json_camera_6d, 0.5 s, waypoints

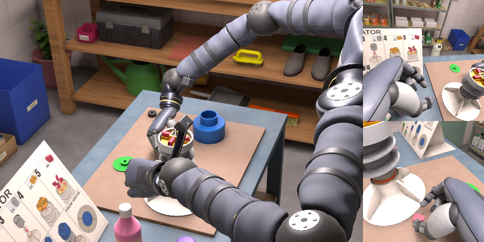R -25 95 1674, 38 92 -4, -84 33 -44, 15, tips 15 26 124, 16 68 125, 7 43 74, -10 40 66, -21 39 60. L -53 114 1261, 24 22 95, 95 13 -27, 8, tips 15 -30 124, 16 -64 125, 6 -43 74, -10 -40 66, -22 -39 59. Base. Camera 1040, -4 -84 -54
{"right": {"position": [-0.025, 0.095, 1.674], "rotation": [0.396, -0.204, -0.895, -0.835, 0.325, -0.444], "gripper": 0.015, "thumb": [0.015, 0.026, 0.124], "index": [0.016, 0.068, 0.125], "middle": [0.007, 0.043, 0.074], "ring": [-0.010, 0.040, 0.066], "little": [-0.021, 0.039, 0.060]}, "left": {"position": [-0.053, 0.114, 1.261], "rotation": [0.186, -0.967, 0.177, 0.953, 0.133, -0.272], "gripper": 0.008, "thumb": [0.015, -0.030, 0.124], "index": [0.016, -0.064, 0.125], "middle": [0.006, -0.043, 0.074], "ring": [-0.010, -0.040, 0.066], "little": [-0.022, -0.039, 0.059]}, "base": [0.000, 0.000, 0.000]}

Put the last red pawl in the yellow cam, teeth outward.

{"right": {"position": [-0.019, 0.120, 1.683], "rotation": [0.396, -0.204, -0.895, -0.835, 0.325, -0.444], "gripper": 0.015, "thumb": [0.015, 0.026, 0.124], "index": [0.015, 0.068, 0.125], "middle": [0.007, 0.043, 0.074], "ring": [-0.010, 0.040, 0.066], "little": [-0.021, 0.039, 0.059]}, "left": {"position": [-0.053, 0.113, 1.262], "rotation": [0.185, -0.967, 0.175, 0.953, 0.133, -0.273], "gripper": 0.009, "thumb": [0.015, -0.030, 0.124], "index": [0.015, -0.064, 0.125], "middle": [0.006, -0.043, 0.074], "ring": [-0.010, -0.040, 0.065], "little": [-0.021, -0.039, 0.059]}, "base": [0.000, 0.000, 0.000]}
